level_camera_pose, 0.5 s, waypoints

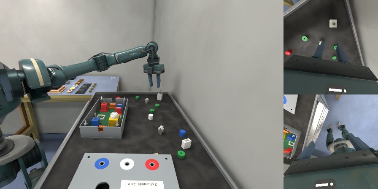R -386 156 313, 0 100 0, -71 0 -70, 110. L 85 259 816, 13 99 2, 81 -9 -59, 39. Base. Camera 1457, 1 37 93, 100 -3 0
R403539328500600500429500430110 L521565454513599502581491441039 B500500500

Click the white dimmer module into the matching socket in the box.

L530569466507600505590496457039
